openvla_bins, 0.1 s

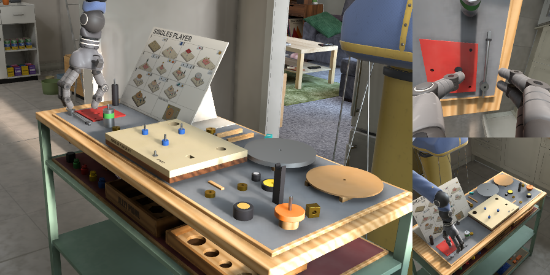R -405 -114 1619, -18 96 22, -76 0 -65, 71, tips 0 -47 176, 15 46 178, -15 46 178. Base. Camera 500, 3 -94 -33

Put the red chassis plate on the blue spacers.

129 132 130 128 128 128 119 128 128 128 128 128 128 128 128 128 128 128 128
